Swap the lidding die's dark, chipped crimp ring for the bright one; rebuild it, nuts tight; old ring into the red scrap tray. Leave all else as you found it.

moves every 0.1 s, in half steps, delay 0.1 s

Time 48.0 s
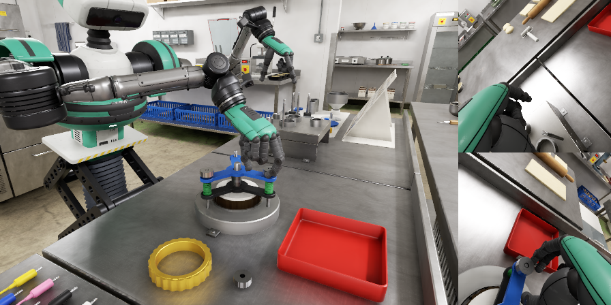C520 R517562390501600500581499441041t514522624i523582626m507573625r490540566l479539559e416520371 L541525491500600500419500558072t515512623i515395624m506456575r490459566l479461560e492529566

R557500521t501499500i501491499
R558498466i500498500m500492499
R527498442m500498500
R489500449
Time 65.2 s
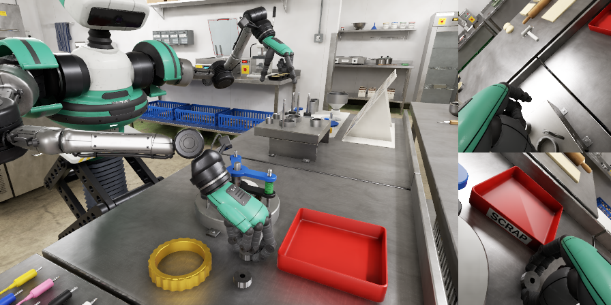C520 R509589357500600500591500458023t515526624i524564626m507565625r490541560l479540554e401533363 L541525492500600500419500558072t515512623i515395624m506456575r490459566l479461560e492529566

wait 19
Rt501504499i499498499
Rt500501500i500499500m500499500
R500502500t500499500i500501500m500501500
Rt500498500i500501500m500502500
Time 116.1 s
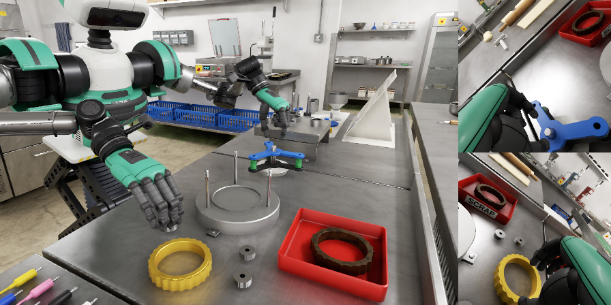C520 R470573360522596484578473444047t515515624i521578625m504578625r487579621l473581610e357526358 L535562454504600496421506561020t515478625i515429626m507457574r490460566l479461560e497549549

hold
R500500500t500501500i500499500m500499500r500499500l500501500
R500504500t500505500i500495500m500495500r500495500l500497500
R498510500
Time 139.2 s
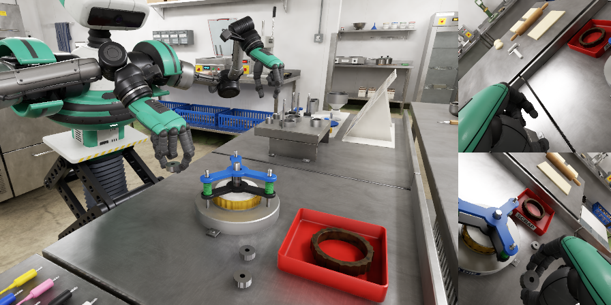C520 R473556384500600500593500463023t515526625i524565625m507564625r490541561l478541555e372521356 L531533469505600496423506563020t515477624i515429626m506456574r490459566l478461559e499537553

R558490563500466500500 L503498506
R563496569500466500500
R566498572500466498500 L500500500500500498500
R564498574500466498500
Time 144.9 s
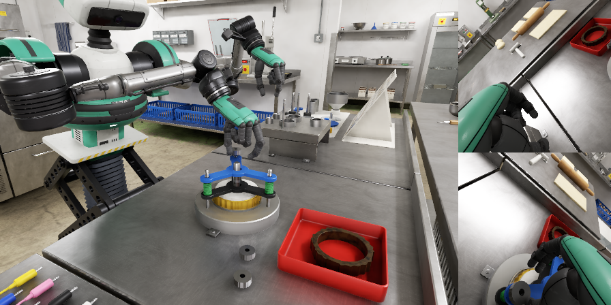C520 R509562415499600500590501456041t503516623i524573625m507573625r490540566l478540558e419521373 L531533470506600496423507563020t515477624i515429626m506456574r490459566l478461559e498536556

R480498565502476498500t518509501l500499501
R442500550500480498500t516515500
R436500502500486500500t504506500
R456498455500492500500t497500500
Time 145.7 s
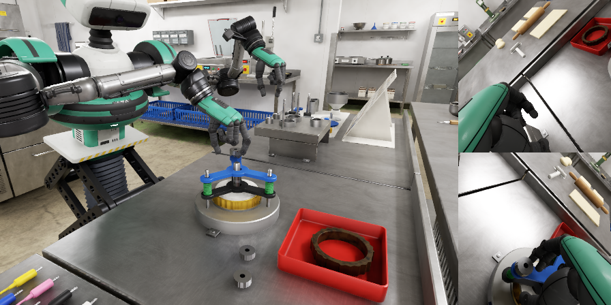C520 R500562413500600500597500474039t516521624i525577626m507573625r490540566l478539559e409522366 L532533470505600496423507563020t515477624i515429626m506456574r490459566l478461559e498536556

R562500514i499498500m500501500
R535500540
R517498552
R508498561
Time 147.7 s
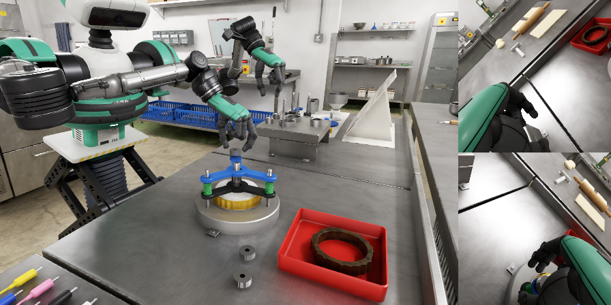C520 R503562426500600500597500474036t519522624i523573625m506573625r490540566l478539559e418521372 L532533471505600496423507563020t515477624i515429626m506456574r490459566l478461559e498536556

R475500429
R486502423m498489498
R525502444m499488498
R566500477i498491499m500497499
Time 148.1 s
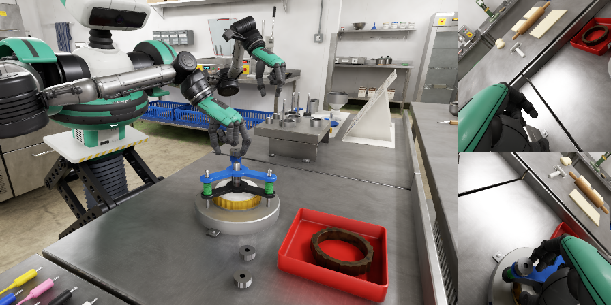C520 R500562413500600500597500474039t516521624i524576626m506573625r490540566l478539559e409523366 L532533470505600496423507563020t515477624i515429626m506456574r490459566l478461559e498536556

R562500514t499500500i500498500m500501500
R535500540
R519498552i501501500
R510498559t510504500i500501500
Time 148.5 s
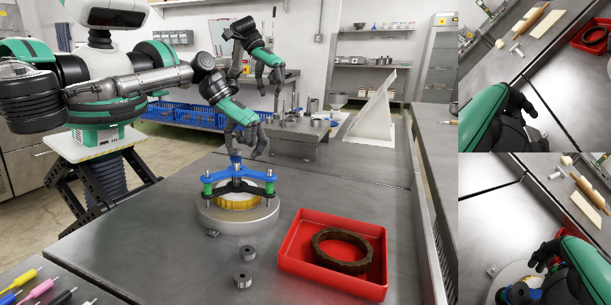C520 R509562415499600500596501473041t503516623i524572625m506573625r490540566l478539559e416522371 L532533470506600496423507563020t515477624i515429626m506456574r490459566l478461559e498536556

R474498562t517508501
R442498550t518515500
R439500500t505506500
R460500453t498500500
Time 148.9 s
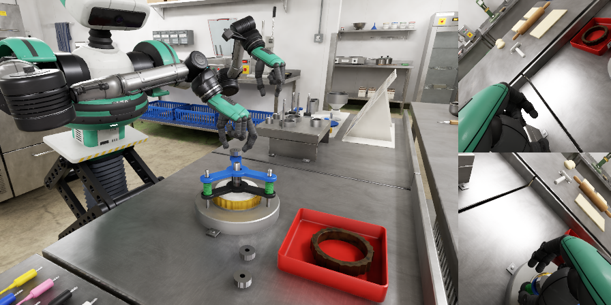C520 R503562426500600500597500474036t519522624i523573625m506573625r490540566l478539559e418522372 L532533471505600496423507563020t515477624i515429626m506456574r490459566l478461559e498536556

R475500429
R478502424m497489498
R481502448i498492499m498488498
Ri498489499m500497500
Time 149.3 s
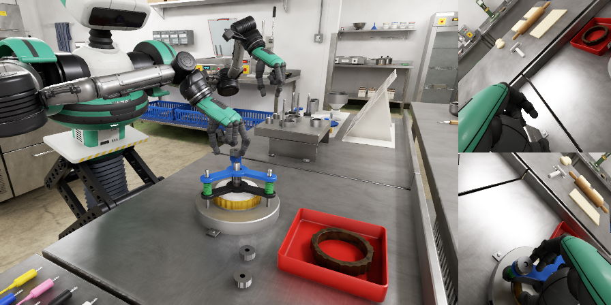C520 R498562413500600500597500474040t516521624i524578626m506573625r490540566l478539559e409522366 L532533470505600496423507563020t515477624i515429626m506456574r490459566l478461559e498536556

Ri500497500m500501501
hold
Ri500501500
R500500498i500501500
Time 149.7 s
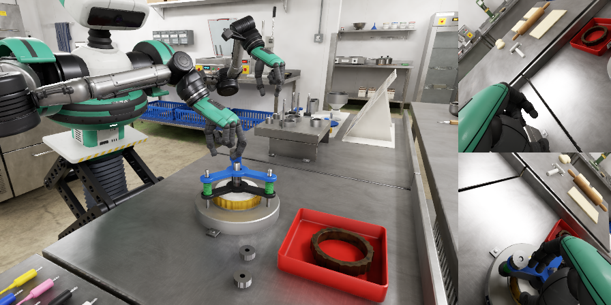C520 R497562413500600500596500474037t516521624i524572625m506573626r490540566l478539559e407522365 L532533470505600496423507563020t515477624i515429626m506456574r490459566l478461559e498536556

R500500498
hold
R500502500
hold
R500500500
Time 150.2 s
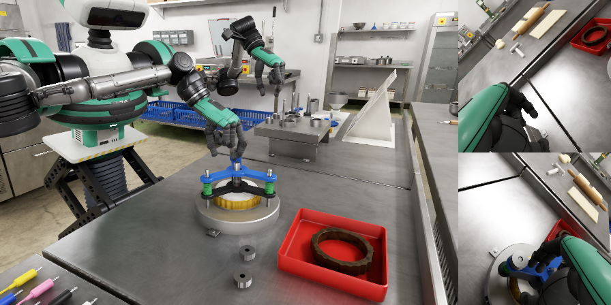C520 R497562412500600500596500474037t515521624i524573625m506573626r490540566l478539559e407522365 L532533470506600496423507563020t515477624i515429626m506456574r490459566l478461559e498536556

hold
R524498499
R566498494
R573500507
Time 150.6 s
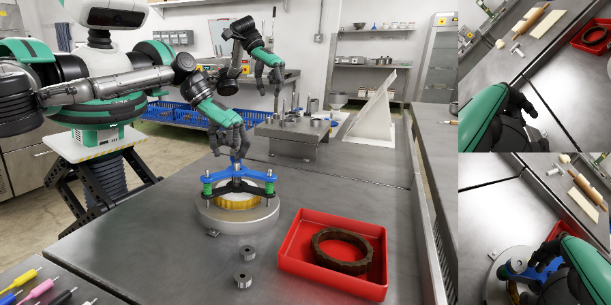C520 R501562412500600500596500474037t515521624i524573625m506573626r490540566l478539559e408522365 L531533470506600496423507563020t515477624i515429626m506456574r490459566l478461559e498536556

R546500528
R520498546
R516498558
R494498563t513505501
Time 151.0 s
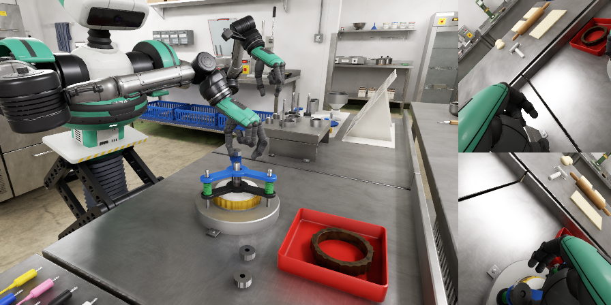C520 R510562416499600500596501473043t501515623i524573625m506573626r490540566l478539559e417522371 L531533469506600496423507563020t515477624i515429626m506456574r490459566l478461559e498536556

R454498564t521511502
R437500528t516514500
R448500474t502503500
R468500438t496499500
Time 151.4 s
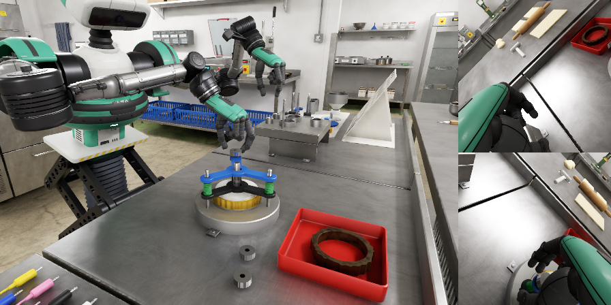C520 R502562425500600500597499474036t521523624i524573625m506574626r490540566l478539559e417522372 L532533471505600496423507563020t515477624i515429626m506456574r490459566l478461559e498536556

R476502422
R504502435m498488497
R551500461i497490499m500495498
R570498497m500499500
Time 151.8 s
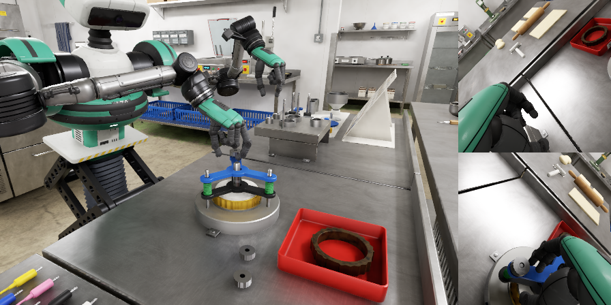C520 R501562412500600500596500474037t516521624i524574625m506572625r490540566l478539559e409522366 L531533470506600496423507563020t515477624i515429626m506456574r490459566l478461559e498536556

R548500530i500499500m500501501
R522500548
R515498557m500501500
R494498563t514504501
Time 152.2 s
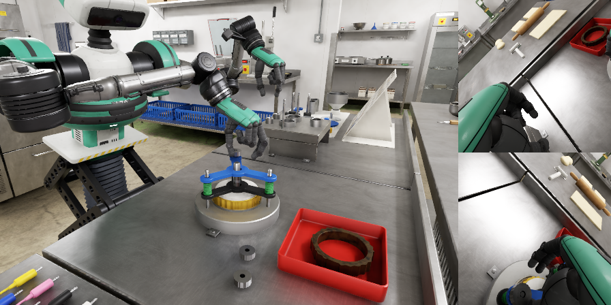C520 R510562415499600500596501473040t503517623i524572625m506573625r490540566l478539559e417522371 L532533470506600496423507563020t515477624i515429626m506456574r490459566l478461559e498536556

R452498565t521510502
R437500530t518514500e475508479
R449500476t503504500
R468500440t497499500
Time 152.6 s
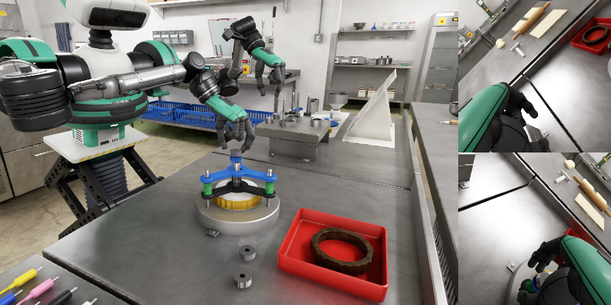C520 R502562425500600500597500474036t520523624i524573625m506574625r490540566l478539559e417522371 L532533471505600496423507563020t515477624i515429626m506456574r490459566l478461559e498536556

R476502422t495498500m499495499
R492502435i499498500m498488498
R519500461i497490499
R534498500m500499500
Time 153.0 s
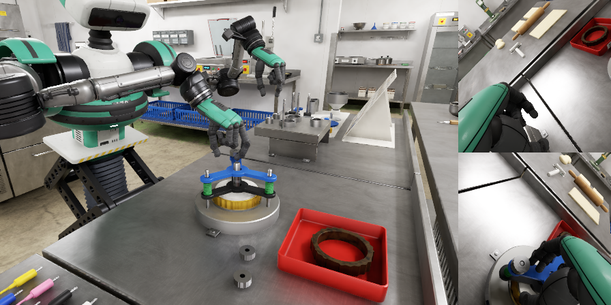C520 R499562412500600500596500474037t516521624i524574626m506572625r490540566l478539559e408523365 L532533470505600496423507563020t515477624i515429626m506456574r490459566l478461559e498536556

R529498539i500499500m500501500
R514498547
R503496526i500501500m500501500
hold
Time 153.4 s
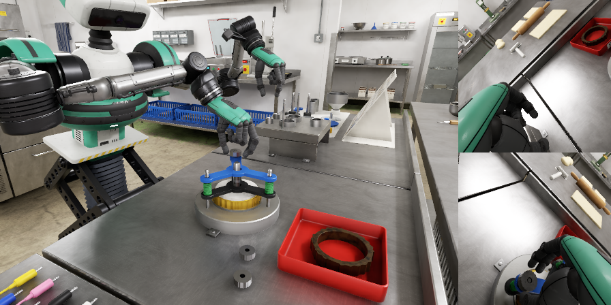C520 R505562418500600500596500474036t515521624i524572625m506572625r490540566l478539559e414522369 L532533470505600496423507563020t515477624i515429626m506456574r490459566l478461559e498536556

hold
hold
R500484500t500496500i500503500m500503500
R499468496
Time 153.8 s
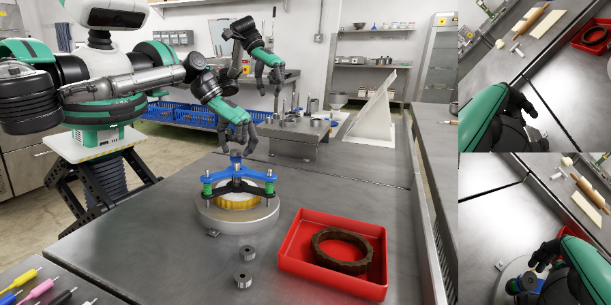C520 R504562418500600500596500474037t515521624i523573625m506573625r490540566l478539559e415522369 L532533470506600496423507563020t515477624i515429626m506456574r490459566l478461559e498536556

R500464470500504500500
R504474437500506500500t500499500
R507486410500506500500
R507496396500508500500
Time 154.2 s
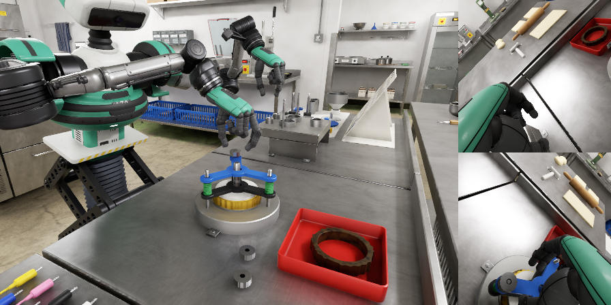C520 R505555409500600500596500471043t515517624i523576625m506576625r490540566l478539559e413520368 L532533470506600496423507563020t515477624i515429626m506456574r490459566l478461559e498536556

R506500392500510500500
R506500392500510500500
R507500394500508500500
R507502394500508500500
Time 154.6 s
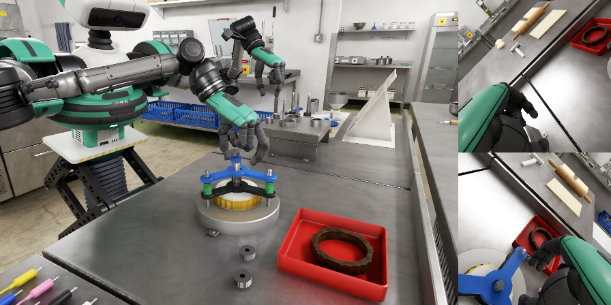C520 R507555386500600500594500465043t515517624i523576625m506576625r490540566l478539559e406520364 L532533470506600496423507563020t515477624i515429626m506456574r490459566l478461559e498536556

R506506392500510498500
R507514396500510498500
R505542413500508500500
R504570433500506500500
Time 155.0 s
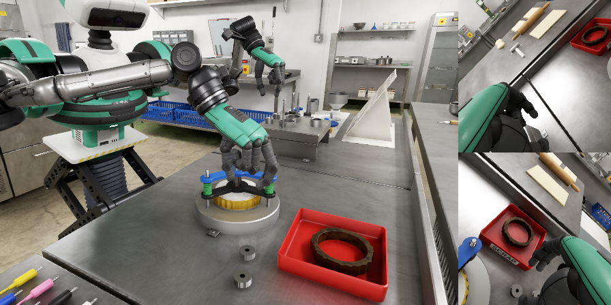C520 R508558364500600501591500459043t515517624i523576625m506576625r490540566l478539559e402521362 L532533470506600496423507563020t515477624i515429626m506456574r490459566l478461559e498536556

R503590461
R502596484
R500578498
R500552500
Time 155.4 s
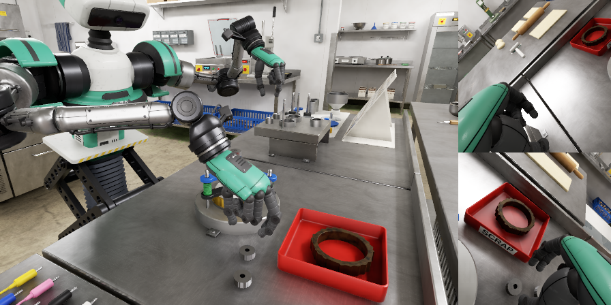C520 R508577357499600501590501457043t515517624i523576625m506576625r490540566l478539559e401528362 L532533470506600496423507563020t515477624i515429626m506456574r490459566l478461559e498536556

R500524502
hold
hold
R498500500
R498502500t500503500i500498500m500498500
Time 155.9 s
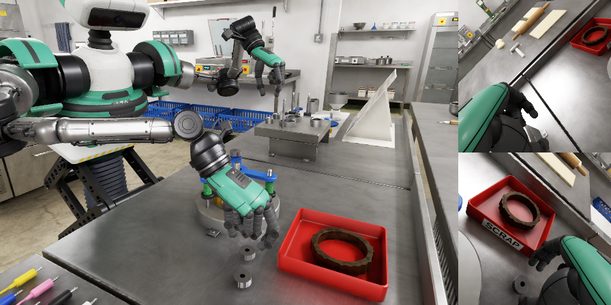C520 R509581357500600501590500457043t515517624i523576625m506576625r490540566l478539559e401531363 L532533470506600496423507563020t515477624i515429626m506456574r490459566l478461559e498536556

R498514500498500500500t500505500i500496500m500495500
R498528500t500505500i500496500
R498536500t500505500i500496500m500495500
R500534498t500504500i500496500m500495500
